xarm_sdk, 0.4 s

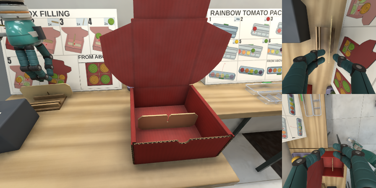R 496 -187 254, 9 5 -99, -90 -42 -10, 20, tips 0 -19 146, 12 18 147, -12 18 147. L 397 426 100, -3 -2 -100, 87 49 -4, 19, tips 0 19 145, 12 -17 146, -12 -18 147. Base. Head 20 37. Camera 189 30 273, 75 27 -61, 34 -94 0
right.set_servo_cartesian([496.1, -187.1, 253.7, -174.1, 0.3, -65.2])
right.set_gripper_position(133)
right.move_thumb(0.0, -19.0, 145.6)
right.move_index(11.5, 17.9, 146.6)
right.move_middle(-11.5, 17.9, 146.6)
left.set_servo_cartesian([396.8, 425.9, 100.0, -178.0, 0.3, 119.3])
left.set_gripper_position(128)
left.move_thumb(0.0, 18.5, 145.1)
left.move_index(11.5, -17.4, 146.1)
left.move_middle(-11.5, -17.8, 146.6)
base.move(0.0, 0.0, 0.0)
head.move(20.0, 37.3)

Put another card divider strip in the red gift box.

right.set_servo_cartesian([496.1, -187.0, 253.6, -174.1, 0.3, -65.2])
right.set_gripper_position(135)
right.move_thumb(0.0, -19.6, 145.2)
right.move_index(11.5, 18.2, 146.7)
right.move_middle(-11.5, 18.2, 146.7)
left.set_servo_cartesian([398.9, 425.5, 63.8, -177.9, 0.3, 119.4])
left.set_gripper_position(125)
left.move_thumb(0.0, 18.6, 145.1)
left.move_index(11.5, -17.5, 146.0)
left.move_middle(-11.5, -17.7, 146.7)
head.move(20.0, 37.1)
